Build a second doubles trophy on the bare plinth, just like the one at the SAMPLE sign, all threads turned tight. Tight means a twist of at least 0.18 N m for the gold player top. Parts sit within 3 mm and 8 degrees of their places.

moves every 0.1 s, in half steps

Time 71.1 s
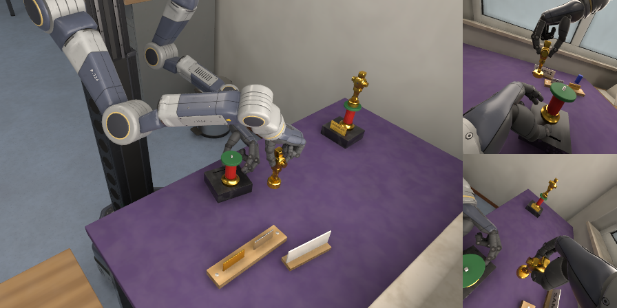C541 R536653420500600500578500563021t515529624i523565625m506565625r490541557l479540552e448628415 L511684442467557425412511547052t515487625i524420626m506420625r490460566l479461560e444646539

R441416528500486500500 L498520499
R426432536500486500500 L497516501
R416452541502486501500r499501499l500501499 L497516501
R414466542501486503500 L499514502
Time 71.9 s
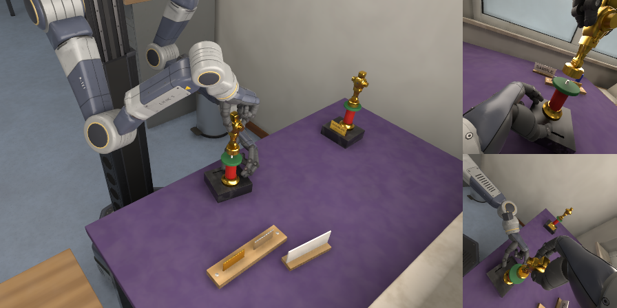C541 R509640433500600500565500576021t515529624i523565625m506565625r490542556l478542551e436636416 L511687442467557424412512547051t517486625i524420626m508420625r490460566l479461560e446647539

R494514505 Lt496501500m497500501
R497504501500498500500 Lt495501500
hold
Lm497499501
Lt494500499m496499501
hold
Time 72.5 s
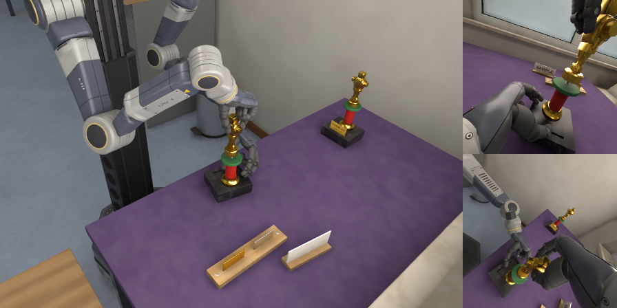C541 R508641433500600500565500576021t515529624i523565625m506565625r490542556l478542551e435637417 L511687441467556424412512547051t517487625i524420626m507420625r490460566l479461560e446647539

Rt501528490r500501500
Lt494500500m497498501
Lm497498501
hold
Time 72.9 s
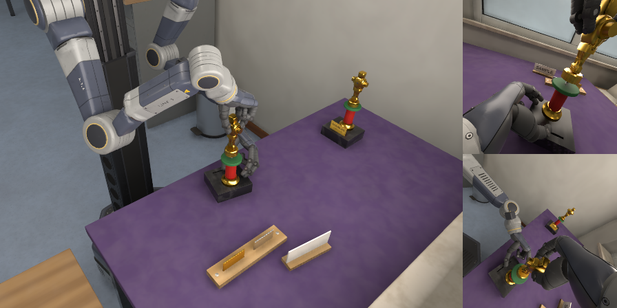C541 R508641433500600500565500576021t515529624i523564625m506565625r490543556l478542551e435637417 L511686441467556424412512547051t516487624i524420626m506420625r490460566l479461560e446647539

R502500501
R503500499
Lt494500500
hold
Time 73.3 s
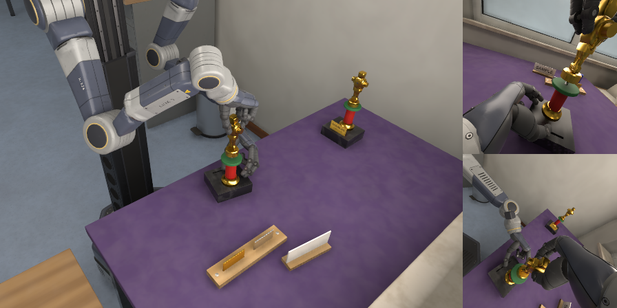C541 R508641433500600500565500576021t514529624i523564625m506565625r490543556l478542551e435637417 L511686441467556424412512547051t516486625i524420626m506420625r490460566l479461560e446647539

hold
Lt493501499
R499502497 Lm497498502
R499504497
R499506497
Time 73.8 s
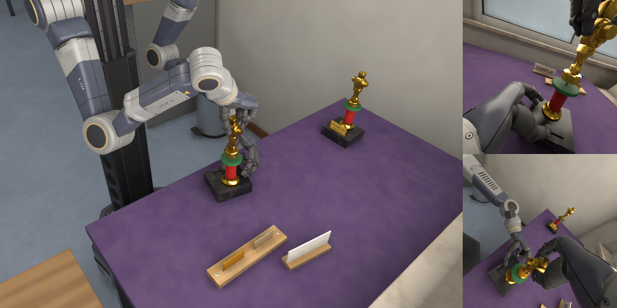C541 R508642433500600500565500576021t514529624i523564625m506565625r490543556l478542551e435638417 L511686441468556424412512546052t516487624i524420626m506420625r490460566l479461560e446647539

R500506500
R500506500
R500508500 Lt493500499m497497501
R500508500
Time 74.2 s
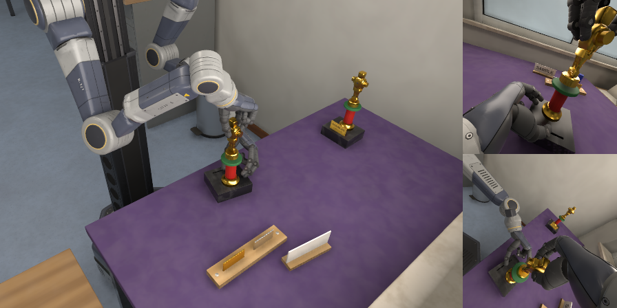C541 R508644432500600500565500576021t514529624i523564625m506565625r490543556l478542551e434638417 L511686441468556424412512546052t515487624i524420626m506420625r490460566l479461560e445647539

R499506502 Lm497496501
R500498500 L500500500500500500500t493500500
hold
Rt503527489
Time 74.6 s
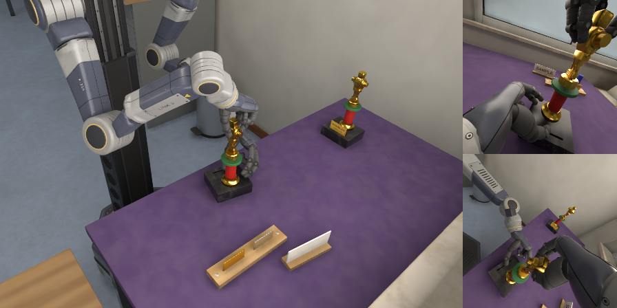C541 R509644433500600500565500576021t515529624i523565625m506565626r490543556l478542551e434638417 L511686441468556424412512546053t513487624i524420626m504418626r490460566l479461560e445647539

hold
Lm499499500
hold
Lt496500500
R498498499500508500500 Lm499500500
R498498499500520500500 Lt497500500m500501500
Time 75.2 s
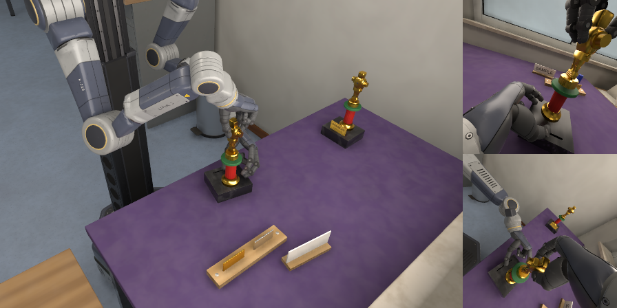C541 R508644433500600500566500575021t515529624i523565625m506565626r490543556l478542551e434639418 L511686441468556424412512546053t513487625i524420626m504418626r490460566l479461560e445646539

R498498499500536500500
R498498499500552500500 Lm501501500
R497500501500572500500 Lt498499500
R497500501497586501500 Lm501501500
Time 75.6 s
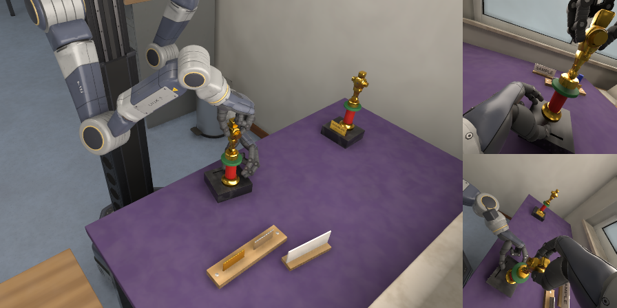C541 R508644432500600501590500543021t515529624i523565625m506565626r490543556l478542551e429643423 L511686441468556424412512546053t514487625i524420626m505419626r490460566l479461560e445647539

R499498502497592501500 Lm501501500
R499500502500592500500 Lt498499499m501501499
R499500502500592500500
R499498502500594500500
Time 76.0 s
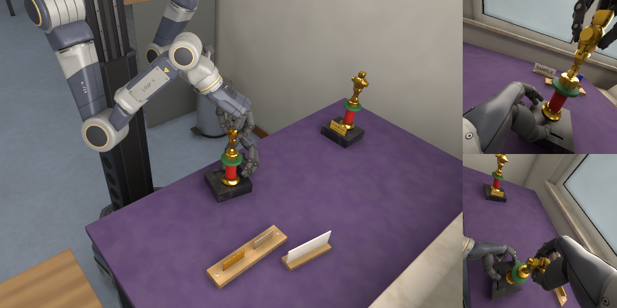C541 R508644432500600500597500475021t515529624i523564625m506565625r490543556l478542551e428646431 L511686441468556424412512546052t514487624i524420626m506420625r490460566l479461560e445647539

R499498502498594499500
R499498502497590501500
R500498500499572502500 Lt498499500
R500498500500550500500
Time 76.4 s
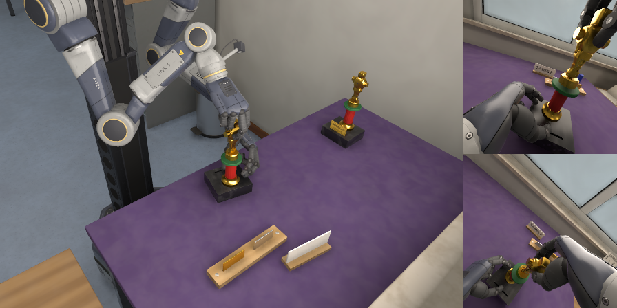C541 R508644432500600500562500422021t514528624i523564625m506565625r490543556l478542551e436644434 L511686441468556424412512546052t515487624i524420626m506420625r490460566l479461560e446647539

R502496501500540500500e527492521
R502496501500536500500t504529490e525500560
R502496501500536500500e521504588
R499498502499536502500e520498590
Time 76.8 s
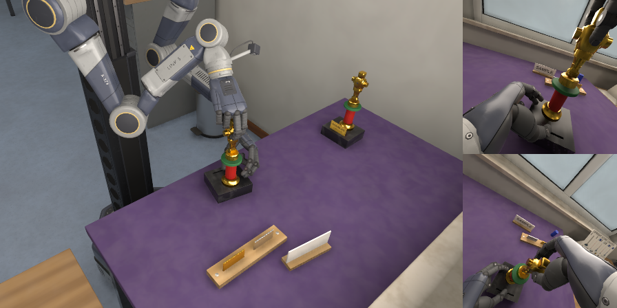C541 R508644432501600500537500407021t514528624i523563625m506565625r490543556l478542551e440644446 L511686441468556424412512546052t515487624i524420626m506420625r490460566l479461560e445647539

R501498503499534502500e519490579
R501498503499524502500
Re507496519
R499498502t506529489 Lt497500501
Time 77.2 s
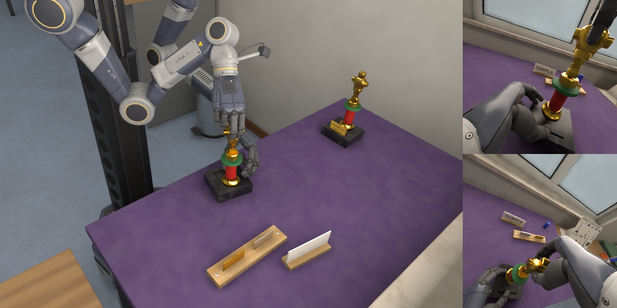C541 R508644432500600500520500402021t513528624i523563625m506565625r490543556l478542551e443643457 L511686441468556424412512546051t515486624i524420626m506420625r490460566l479461560e445646539

hold
Rt505525491i499488496m500488494
R499498502500496500500t501511497i500495498m500495498
R501496503500494500500t499500500i500501500m500501500
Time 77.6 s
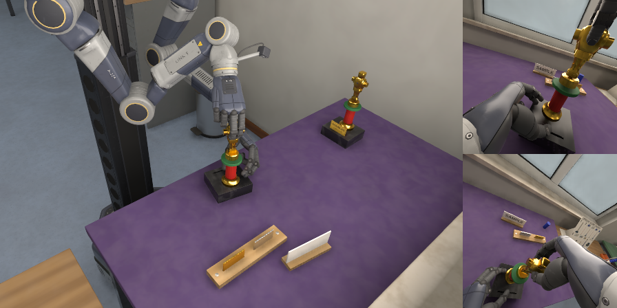C541 R508644432500600500521500402022t514528624i524564625m506565625r490543556l478542551e443643457 L511686441468556424412512546051t515486625i524420626m506420625r490460566l479461560e445647539

R501488503500490500500t499498500i499502500m500502500 Lt497500499
R499478502500484500500t500497500i499502500m500503500
R497460501500476500500t500496500i500503500m500504500e508494507
R496446501500466500500t501494500i500507500m500506500r500498503l500498503e515490519
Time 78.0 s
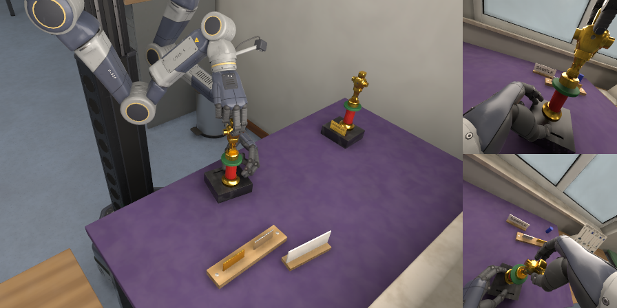C541 R509639432500600500533500406029t514524625i523567625m506569626r490543556l478542551e444642457 L511686441468556424412512546051t515487624i524420626m506420625r490460566l479461560e445646539

R496460501500438500500t501496500i501506500r500497504e498500514
R497486501500410500500r500498506l501498506e477514493
R498498499500396500500l501500504
R496500499500392500500l501500502
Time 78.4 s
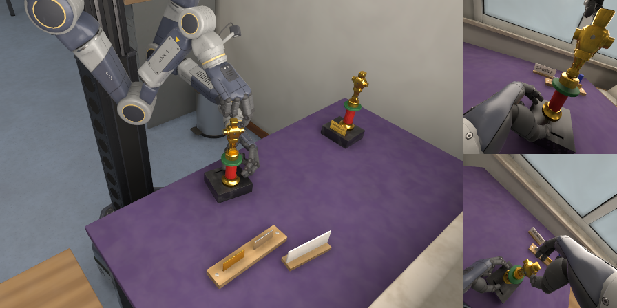C541 R508634433500600500581500442038t515520625i524573625m506573626r490540562l478540556e441644456 L511686441468556424412512546051t515486624i524420626m506420625r490460566l479461560e445647539

R498500499500390500500r500500502l500500502
R497500501502390501500r500500502
R497500501503392499500r500500502l500500502
R497500501503392499500r500500502
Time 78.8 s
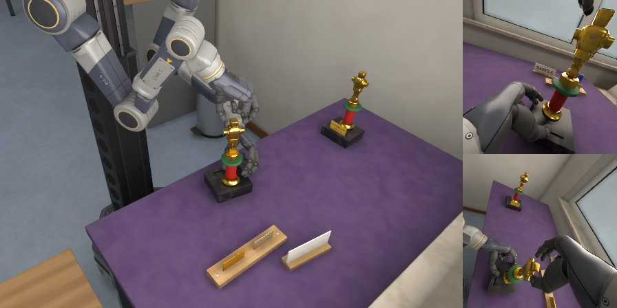C541 R508634433500600500598500520038t515520625i524573625m506573626r490540564l478540558e444642448 L511686441468556424412512546051t515486624i524420626m506420625r490460566l479461560e445647539

R499498502500404500500e525476434 Lt496501500
R500498500500422500500l501499501e502480406
R496502499502432501500e490478398
R496502501501424503500e491464393 Lt496501499
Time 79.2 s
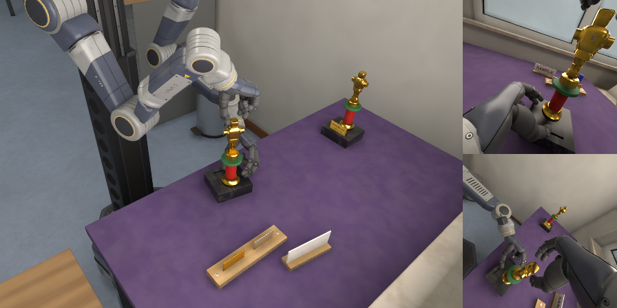C541 R509634433501600499566500575038t515520625i524573625m506573626r490540566l479539560e446637431 L511686441468556424412512546052t515487625i524420626m506420625r490460566l479461560e445646539

R497502501501408503500e501442383
R496502499501396503500e509418383
R496502499501392503500e519396397
R497508497501412503500e521402427
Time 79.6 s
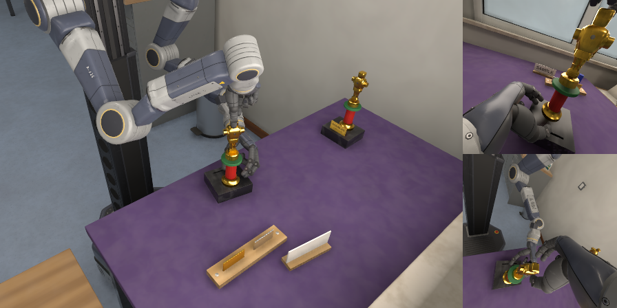C541 R509634433501600499506501600038t515520625i524573625m506573626r490540566l479539560e448620407 L511686441468556424412512546052t515487624i524420626m506420625r490460566l479461560e445647539

R497520497501446503500e512438462
R496532499502474501500e502474482 Lt496500500
R496540499502490501500e493492487
R498536499e490496491
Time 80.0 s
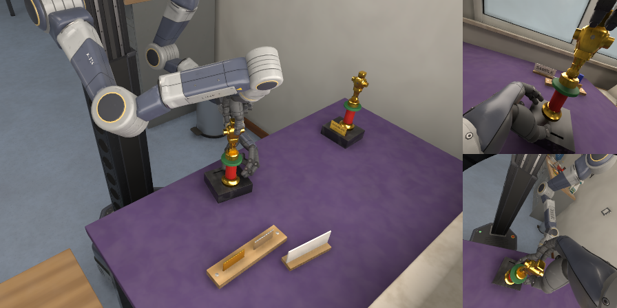C541 R508640432500600500469500595038t515520625i524573625m506573626r490540566l479539560e449612401 L511686441468556424412512546051t515487624i524420626m506420625r490460566l479461560e445647539

R497524501e494496492
R497514501e495498494
Lt497501501
hold
